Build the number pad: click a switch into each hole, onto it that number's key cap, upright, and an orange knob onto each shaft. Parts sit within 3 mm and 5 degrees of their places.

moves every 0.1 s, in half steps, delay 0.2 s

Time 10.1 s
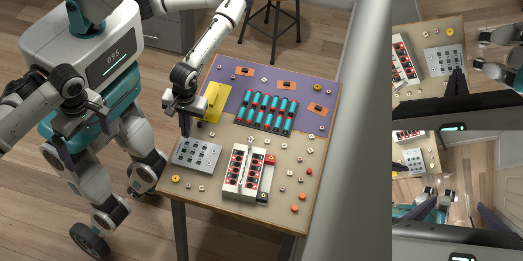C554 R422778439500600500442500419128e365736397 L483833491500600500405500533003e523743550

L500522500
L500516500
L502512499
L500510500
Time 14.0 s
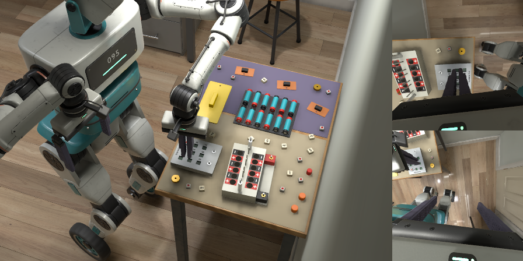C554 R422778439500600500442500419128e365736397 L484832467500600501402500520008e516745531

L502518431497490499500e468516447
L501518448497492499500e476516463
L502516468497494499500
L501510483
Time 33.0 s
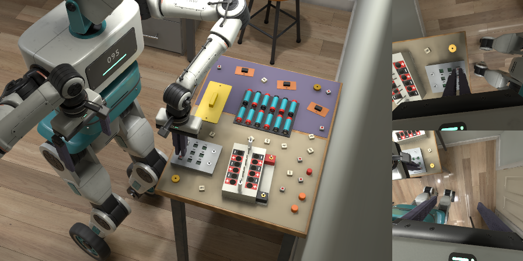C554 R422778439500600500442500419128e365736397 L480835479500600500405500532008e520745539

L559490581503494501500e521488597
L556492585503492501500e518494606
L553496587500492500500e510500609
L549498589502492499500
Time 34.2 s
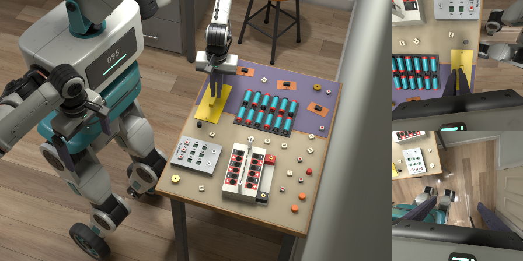C554 R422778439500600500442500419128e365736397 L509832538500600500401500516008e512753612

L511508603502492499500
L508510603502492499500e393560581
L503512598502492499500e391562564
L503514582503494501500
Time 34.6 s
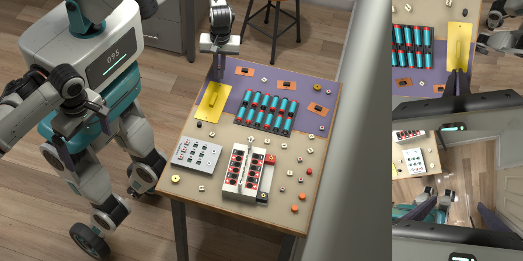C554 R422778439500600500442500419128e365736397 L511833561500600499400500510008e490765633

L505512567503496501500
L505510544
L505506523502498499500
hold
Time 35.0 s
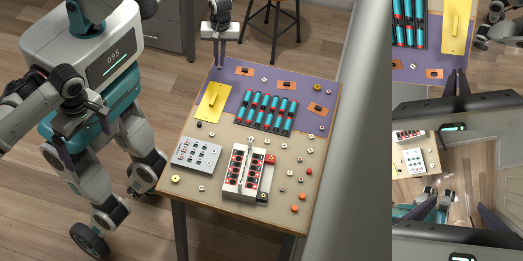C554 R422778439500600500442500419128e365736397 L511836575500600500400500506008e474773640

L501500502
hold
hold
L501522513
L500544523e472508508
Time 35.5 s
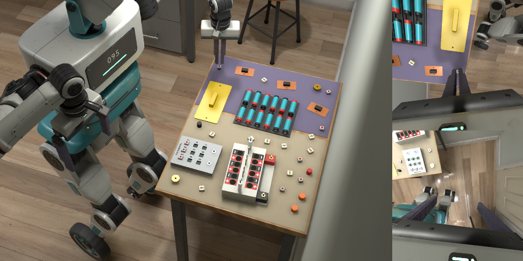C554 R422778439500600500442500419128e365736397 L512836576500600500400500506008e473773640

L499542517e480508505
L500530504
L500518500
L500508500
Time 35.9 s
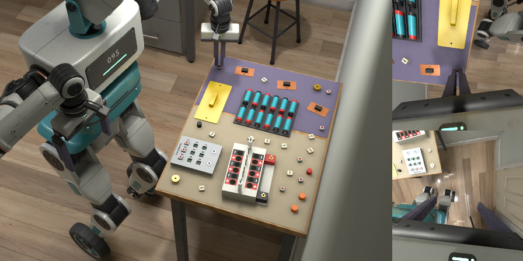C554 R422778439500600500442500419128e365736397 L512844580500600500400500506008e469774641

hold
hold
hold
L500502500500500500492
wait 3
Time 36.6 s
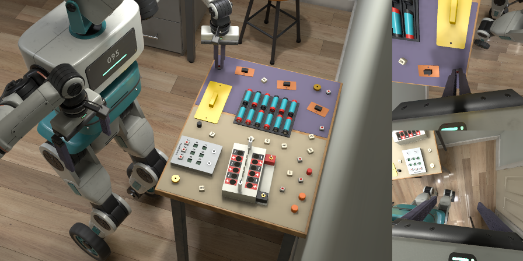C554 R422778439500600500442500419128e365736397 L512845579500600500400500506008e469773641

hold
hold
hold
hold
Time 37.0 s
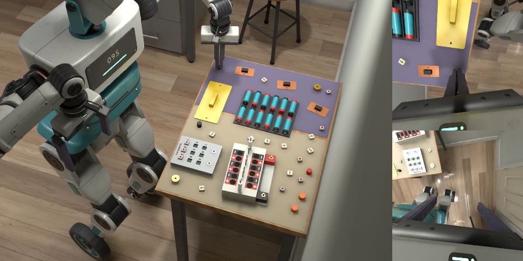C554 R422778439500600500442500419128e365736397 L512845579500600500400500506003e469773641

L501480502
L501458497
L493448474500502500500
L487448447500506500500e552490485
L484456423500508500500e583476471
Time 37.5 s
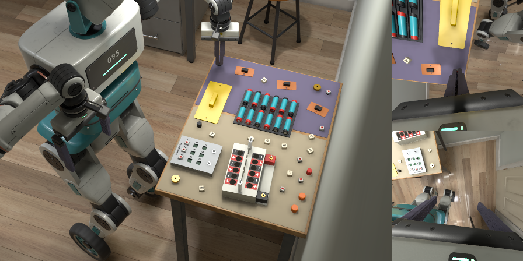C554 R422778439500600500442500419128e365736397 L511838577501600500400501506003e471773641

L479466407499508503500e603456458
L474476399499508503500
L475482396498508501500
L474486394498508501500
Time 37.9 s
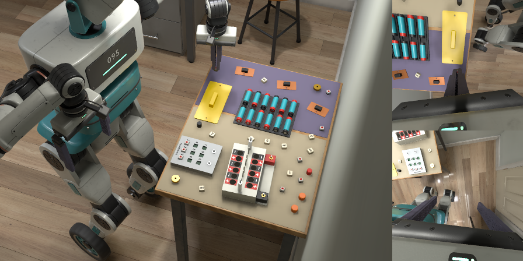C554 R422778439500600500442500419128e365736397 L507830558500600501401500512003e493764631

L474490394498508501500
L474492394497508502500e577436383
L475494393496508500500e562446378
L475496393497508499500e550460374
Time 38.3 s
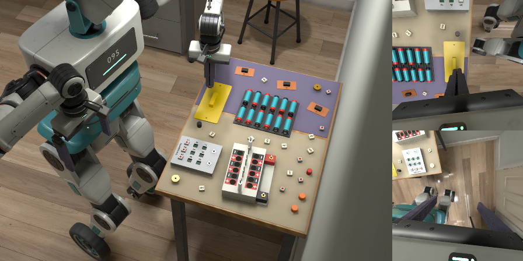C554 R422778439500600500442500419128e365736397 L501827535500600501402500519003e515749608

L473498393498508501500e538470374
L473500393497508502500e523478376
L474502392497508502500e513488378
L475506393498508501500e505494385
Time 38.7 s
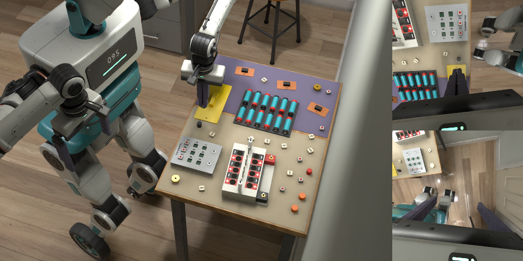C554 R422778439500600500442500419128e365736397 L495827512500600501403500525003e523741579

L477508397497508499500e497498394
L479510412497508499500
L485512432498506501500
L492510456
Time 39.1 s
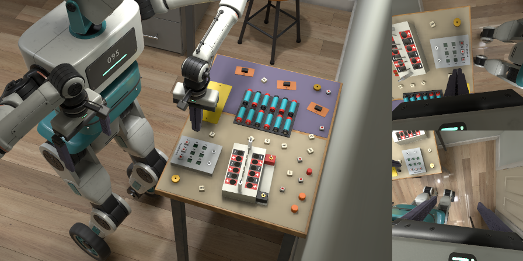C554 R422778439500600500442500419128e365736397 L490828491500600501405500531003e523740554

L495506477
L499502491
hold
hold
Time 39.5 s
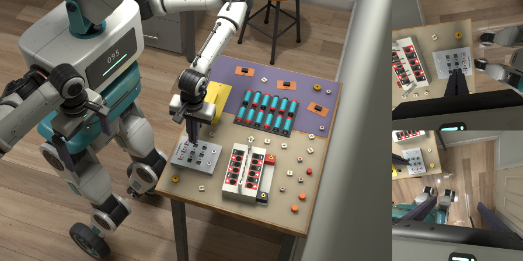C554 R422778439500600500442500419128e365736397 L489830484500600500405500532003e522742548

hold
L505520516500502500500
L509538527
L508540521
L502532508
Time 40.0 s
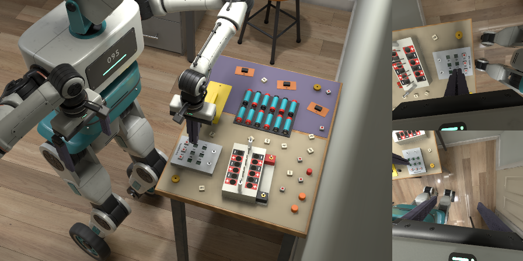C554 R422778439500600500442500419128e365736397 L489833486500600500406500533003e523744551

L500522500
L500516500
L500512500
L500510500e499496498
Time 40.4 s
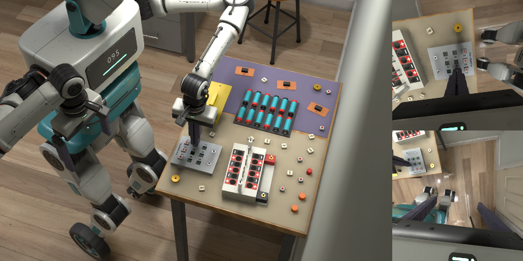C554 R422778439500600500442500419128e365736397 L490839488500600500406500533003e524747551

Le499494498
hold
hold
hold
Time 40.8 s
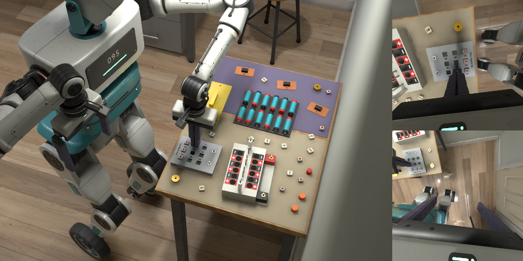C554 R422778439500600500442500419128e365736397 L490841488500600500405500533003e524747550

L500506500
L500514500
L500522500
L500528500
L500530500
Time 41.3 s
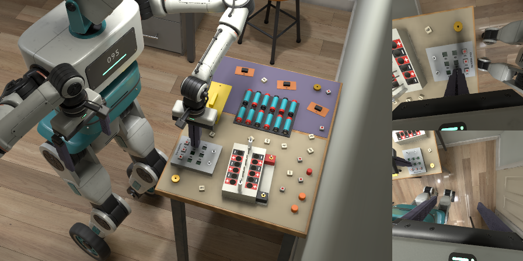C554 R422778439500600500442500419128e365736397 L490841488500600500405500533003e524747550

hold
hold
L500520500
L500510500
L500504500
